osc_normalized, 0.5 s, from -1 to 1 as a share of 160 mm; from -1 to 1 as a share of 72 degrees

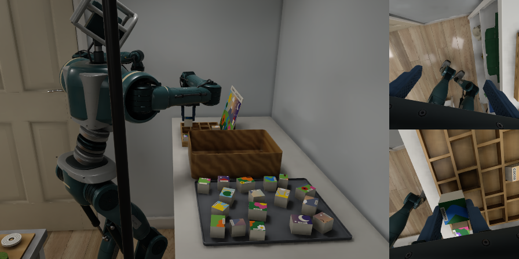R 492 -1 106, 0 0 -100, 74 -67 0, 41. L 379 263 191, 0 0 -100, 42 -91 0, 110. Base. Camera -568 -1120 630, 66 67 -35, 71 -70 1

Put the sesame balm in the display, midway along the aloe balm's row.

[0.004, 0.070, -0.033, -0.003, 0.001, 0.018, 0.29, 0.000, 0.000, 0.000, 0.000, 0.000, 0.000, -1.00, 0.000, 0.000, 0.000]
